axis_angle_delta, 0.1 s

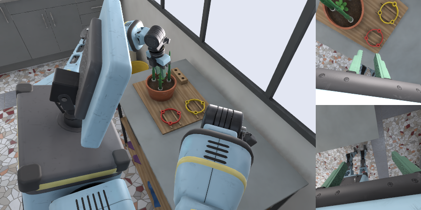R 345 -260 435, 0 0 -100, 0 -100 0, 110. L 483 311 326, 16 5 -99, 32 -95 0, 30. Base. Camera 119 -459 986, 28 63 -72, 91 -42 -1

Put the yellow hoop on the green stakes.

right position: 0.0 0.0 0.0
left position: 1.9 -0.4 -2.7; rotation: -0.13 0.10 0.99 8.3
base: 0.0 0.0 0.0
